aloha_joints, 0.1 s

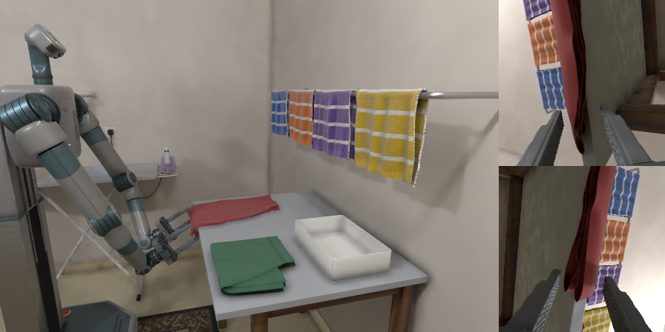R joints 26 -1 -107 31 -78 -102 59, 573 -57 767, 87 0 50, -50 0 87, 60. L joints 27 11 -102 44 -83 -101 58, 576 147 772, 87 0 50, 50 0 -87, 53. Torso joints 798. Base. Camera 519 -1347 1392, 24 94 -24, 97 -24 0
[0.465, 0.200, -1.784, 0.762, -1.445, -1.770, 1.017, 0.41, 0.459, -0.013, -1.860, 0.546, -1.356, -1.775, 1.025, 0.47, 0.798, 0.000, 0.000, 0.000]

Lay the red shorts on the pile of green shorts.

[0.471, 0.201, -1.785, 0.761, -1.449, -1.769, 1.010, 0.33, 0.464, -0.011, -1.861, 0.546, -1.360, -1.776, 1.030, 0.37, 0.798, 0.000, 0.000, 0.000]
